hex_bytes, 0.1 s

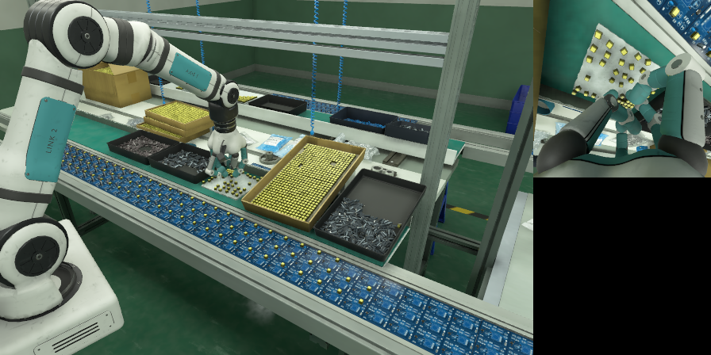R -120 527 977, 0 99 11, -54 -10 83, 30, tips 0 28 100, 26 -9 109, 8 12 147, -16 21 108, -14 -5 147. Base. Camera 565, -1 49 87, 100 2 0

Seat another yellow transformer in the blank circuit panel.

800800800800800800CF5800800800800800800800800800800800800800800800800800800
